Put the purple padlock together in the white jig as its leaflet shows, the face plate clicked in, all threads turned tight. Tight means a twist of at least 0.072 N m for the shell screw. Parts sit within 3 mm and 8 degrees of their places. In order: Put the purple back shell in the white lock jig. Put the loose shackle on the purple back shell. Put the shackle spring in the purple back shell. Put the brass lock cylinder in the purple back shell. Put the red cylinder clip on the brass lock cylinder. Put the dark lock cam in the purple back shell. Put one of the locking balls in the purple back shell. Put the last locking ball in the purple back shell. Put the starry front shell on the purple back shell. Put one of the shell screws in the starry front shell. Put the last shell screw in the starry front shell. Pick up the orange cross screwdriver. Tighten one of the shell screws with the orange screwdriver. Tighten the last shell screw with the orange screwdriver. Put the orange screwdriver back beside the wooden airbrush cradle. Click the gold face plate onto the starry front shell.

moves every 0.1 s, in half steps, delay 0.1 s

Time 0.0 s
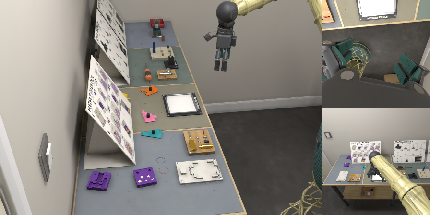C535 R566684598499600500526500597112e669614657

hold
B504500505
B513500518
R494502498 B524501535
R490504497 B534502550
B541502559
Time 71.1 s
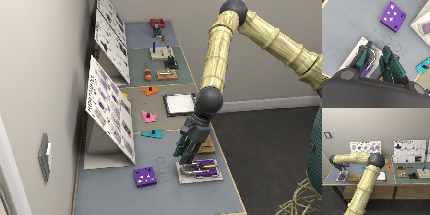C535 R517716485467594489448492585041e573629601

R437504482516430488537e463554478
R439504482516430488500e462554467
R438504484518430491500e465550459
R436504483518430491500e466546449
R438504484516432490500e467542439
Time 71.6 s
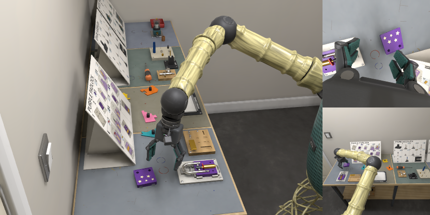C535 R500717481487599489406491534090e563644594

R442504485516436490500e472536432
R445504487515440492500e476532431
R458504488513454494500
R471508493509468497500
R486516498504484499500
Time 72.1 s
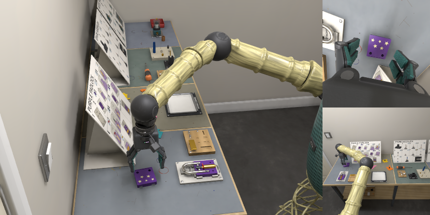C535 R485718478500600499402500481090e556654577

R496522499502494501500
R500516500
hold
R500498500
hold
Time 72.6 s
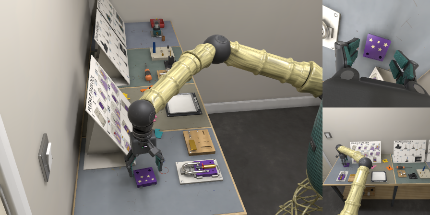C535 R484721477500600500403500476090e555656574

hold
hold
R500508500500500500494
R500520500
R499530502e496518505
R499534502e496522507
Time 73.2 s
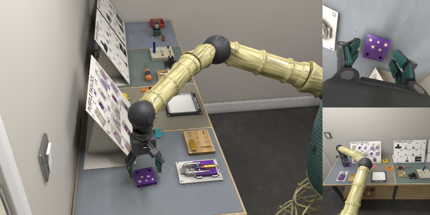C535 R484724478500600500403500476084e554658574

R501530503e496518505
R502524501
R500512500
hold
hold
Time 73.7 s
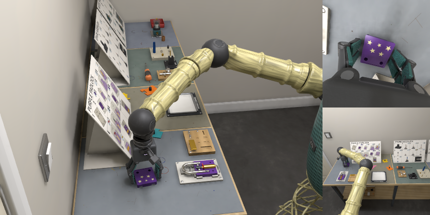C535 R484730478500600500403500476084e554661574

hold
R500500500500500500479
hold
hold
hold
hold
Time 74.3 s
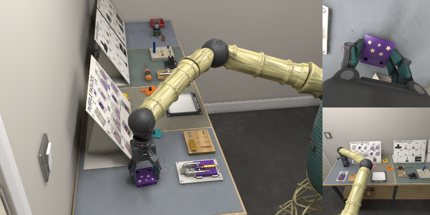C535 R484730478501600500403501476070e554661574

hold
R500500500499500502490
hold
hold
hold
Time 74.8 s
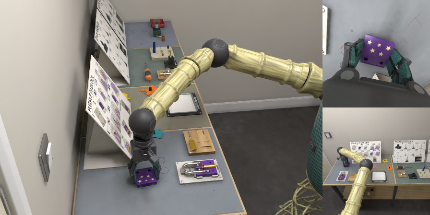C535 R484730478500600500403500476070e554660575

hold
R500480500
R500460500
R506444500500504500500e506474500
R513442500500512500500e507474504
R524458504500526500500e510470514
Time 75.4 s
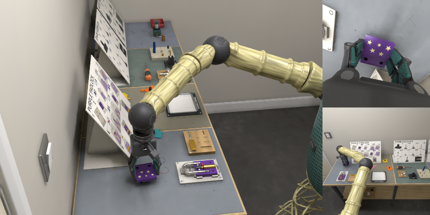C535 R485722478500600500402500478070e555655575

R542478507500540500500e513468523
R558492508501556498500e515468530
R568496511501566498500e518466535
R572500513501572498500e521462534
R572498513501572498500e524458531
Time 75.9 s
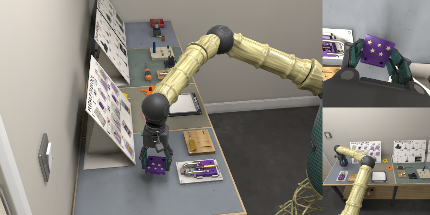C535 R499718480499600500403499526070e560646584

R572496511501572498500e525456527
R572498511500572500500e525456525
R573498513500574500500e528454524
R573498513501572498500e529454520
R570498512501570498500e529454514
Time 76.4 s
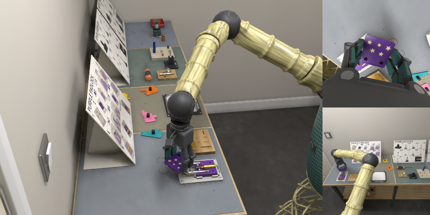C535 R518718483499600500443499582070e568633590

R564498510501566498500e528456511
R550498508501552498500
R536502505499536497500
R520512502500520500500
R508520501500508500500
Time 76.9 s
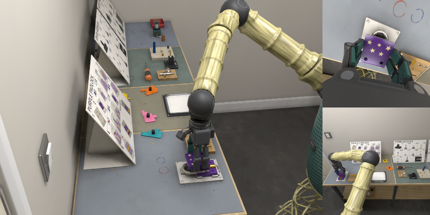C535 R532718485500600500488500599070e573624592

R503514499
hold
R500498500
hold
R503500499
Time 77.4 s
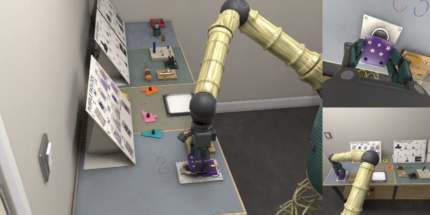C535 R533721485500600500489500599070e573625591

R515502501
R528502503e505498512
R530504505497500501500
R522506503
R510506501
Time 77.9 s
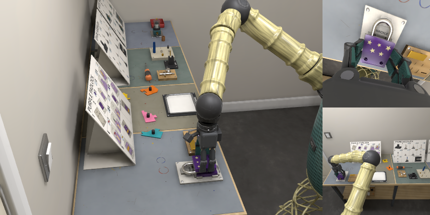C535 R538722486499600499489501599070e574624593

R503506499
R500508500
R500508500
hold
hold
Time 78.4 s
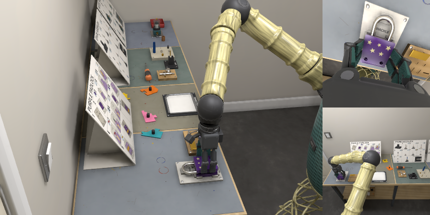C535 R539723486499600499489501599070e574624593

hold
R500500500
R500494500
R500492500
hold
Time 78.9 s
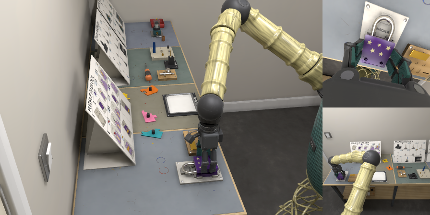C535 R538722486499600499489501599070e574624593

R500500500
R500506500
R501508498
R503508499
hold
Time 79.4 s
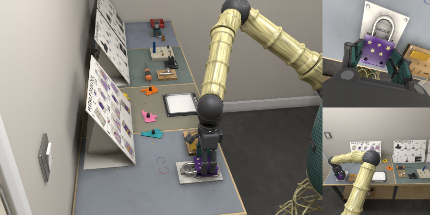C535 R539724486499600499489501599070e574624593

hold
R500500500
hold
hold
R500502500
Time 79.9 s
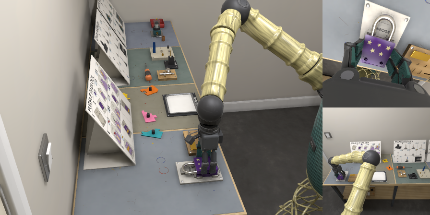C535 R539724486499600499489501599070e574624593

R500506500e496508501
R500506500e496508501
Re497504501
R500502500
hold
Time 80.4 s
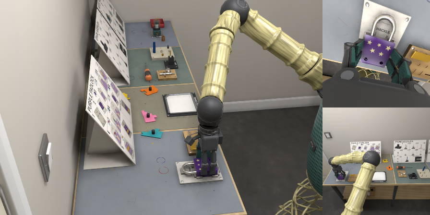C535 R539725486499600499489501599070e573625593

hold
R500500500
hold
hold
hold
R500500500500500500512
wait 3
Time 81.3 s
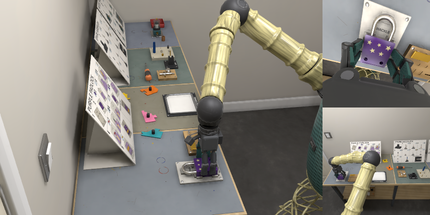C535 R539725486499600499489501599082e573625593

hold
hold
R500482500
R499464504499500502500
R494460525499500508500e524480529
R485468554499500515460e533480553
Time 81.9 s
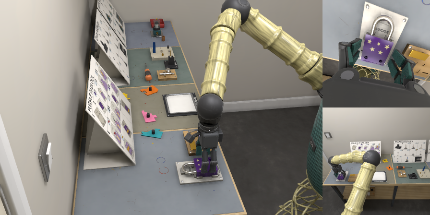C535 R538720487498600499489501599082e576622596

R472480588497500522460e547480581
R464490612496500530460e560484601
R462492624497500535460e565492610
R462492622497500535479e568498608
R465494608496500530500e564506594
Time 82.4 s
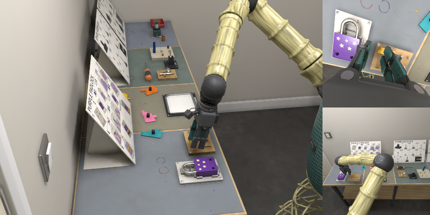C535 R531716511476597497489501599027e588619617

R471498589498500525500e553512576
R482512555501500515500
R493522521502500507500
R499518504501500503500
hold
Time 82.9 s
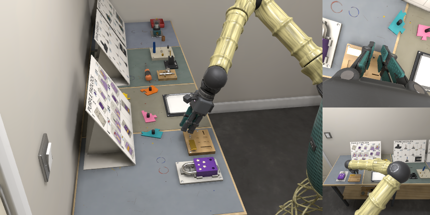C535 R525718531458591495489500599020e599622633

hold
hold
R499500497
hold
hold
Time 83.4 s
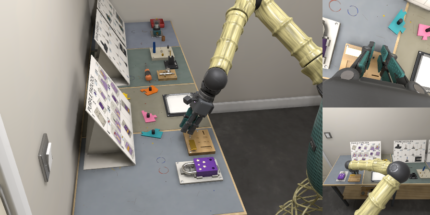C535 R525719531458590495489500599020e599622633

R499500497
hold
hold
hold
R500510500500500500495
R500518500
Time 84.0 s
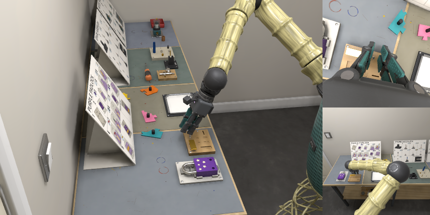C535 R525719531458591495489500599017e599622633

R500522500
R500522500
R501514498
hold
hold
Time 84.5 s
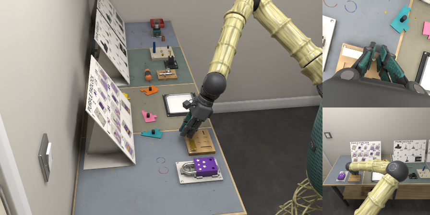C535 R525724531458591495489500599015e597623632

R500500500500500500485
R500500500
hold
hold
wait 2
R500480500e506498506
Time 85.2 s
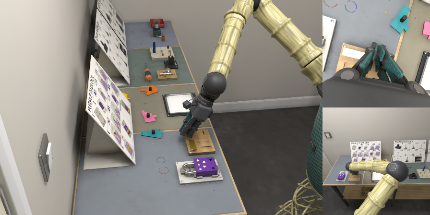C535 R525724531458591495489500599008e597623632

R501460496e513490506
R507450485e512480495
R510450468e506474481
R520468437e488468452
R532490409e470468425
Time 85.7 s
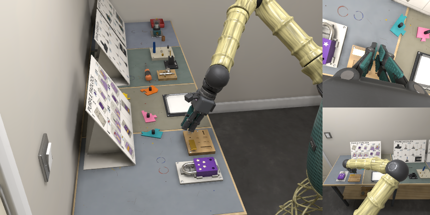C535 R526713526458590495489500599008e599620631

R538500390e461468407
R540500385e461470401
R541498385e464474396
R541500387498500499500e469478395
R535502400e475484408
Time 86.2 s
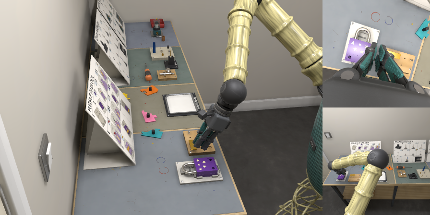C535 R536712496458591496489500599008e590611606

R528502419e480490424
R517508453e486498453
R508514482e490504478
R503512497e494506494
R500504500e498504499
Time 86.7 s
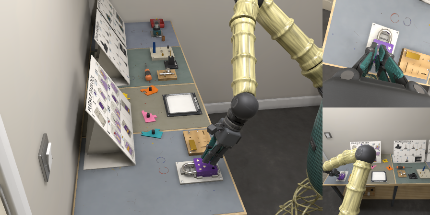C535 R541715481458591495489500599008e584608589

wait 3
R500500500
hold
R502500501
hold
R500500500
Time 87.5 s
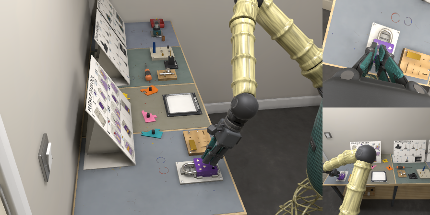C535 R541715481458591495489500599008e584608589

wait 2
R500510500501500498500
R499520497501500496500
R499522497
R501518498
R502510501
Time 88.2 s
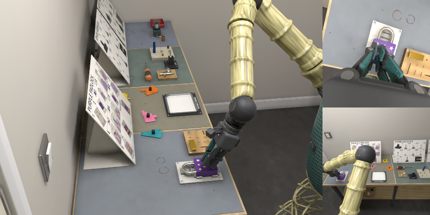C535 R541718481460591496489500599008e583610587

hold
hold
hold
R501500498500500500510
R501500498500500500506
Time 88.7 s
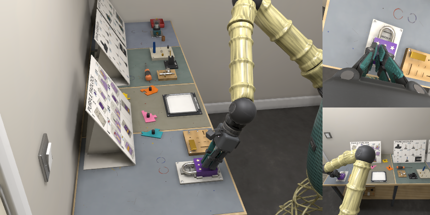C535 R541720481459591495489500599008e582610587

R500500500
hold
hold
hold
R500486500e503500505
R499472504e508496513
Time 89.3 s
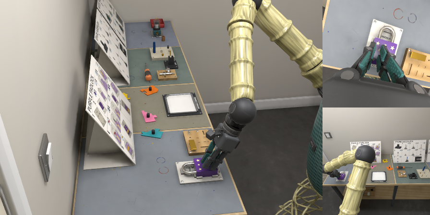C535 R541720481459591495489500599014e582610587

R494472519e513494525
R488480538500500500506e514498540
R478490567e519506565
R471496589e523514585
R467498603499500502500e529520598
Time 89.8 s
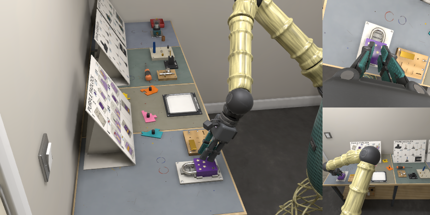C535 R539714489459591496489500599020e586610597

R465500608e534524602
R466500611e537528598
R465498608e541528595
R465500607501500503500e542530589
R468500599e540530578
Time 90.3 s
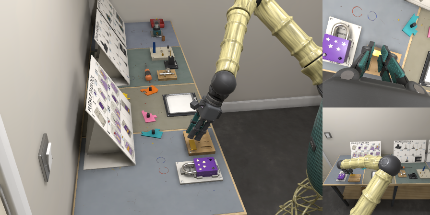C535 R530714519459591495489501599020e596617624

R475504578e531524559
R483510553e519518538
R491518527
R498524508
R500518500
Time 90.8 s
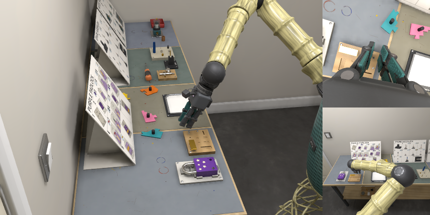C535 R524716538458591495489500599020e603623639

hold
hold
hold
hold
hold
R501498498
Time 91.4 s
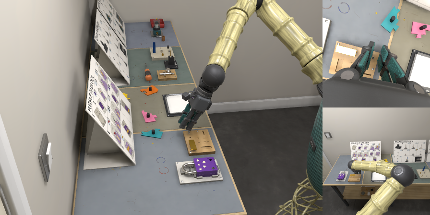C535 R524719538458591495489500599020e602624638

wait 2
R501500498
hold
R501506498500500500494
R500514500
R500520500
R500522500
R502518501
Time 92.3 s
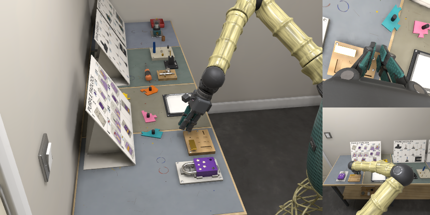C535 R524721538458591495489500599014e601624638

hold
hold
R501500498500500500486
hold
hold
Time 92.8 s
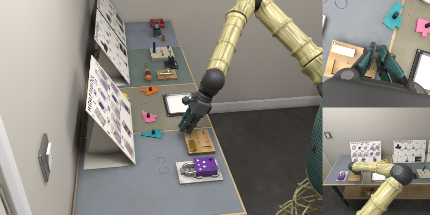C535 R524724538458591495489500599013e601625637

hold
hold
hold
R500482500e506502508
R501464498
R504450489
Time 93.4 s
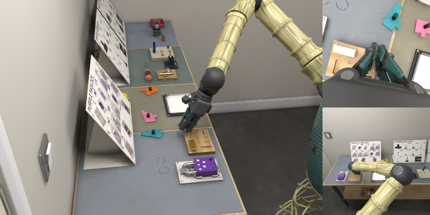C535 R524720538458591495489500599008e602625638

R509448471
R520466444e490472461
R529486417e469472440
R535498398e461468420
R540500391e460466409
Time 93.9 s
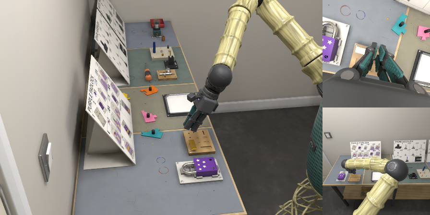C535 R529713523458591496489500599008e600618630

R542500392e463470406
R541500393498500499500e467472407
R535502406e472480417
R528502427e479486434
R518508457e484496459
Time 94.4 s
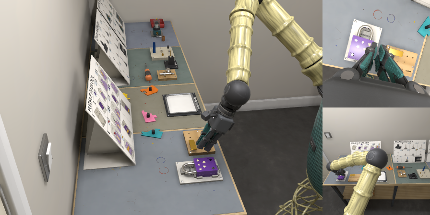C535 R539713494458591496490500599008e589609601

R508514482e487504481
R501512496
R500506500
hold
hold
R498510499499500497500
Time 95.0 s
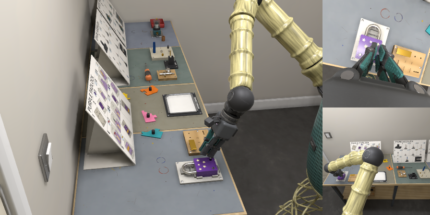C535 R540715492458591495489500599008e587610599

R498518499499500496500
R498522499
R500518500
R502512501
hold
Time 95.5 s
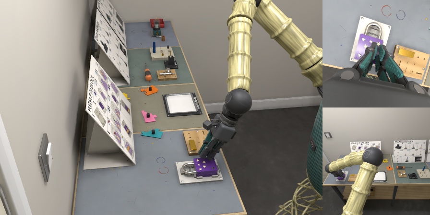C535 R540718491460591495489501599008e586611599

hold
R498504499
R498496499
R500486500e504500506
R500480500
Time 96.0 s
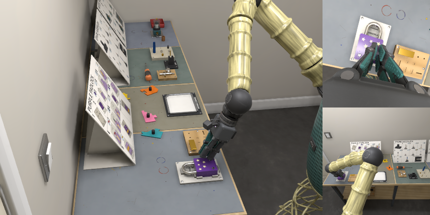C535 R540718491460591495489501599008e586611598

R500486500
hold
hold
hold
hold
hold
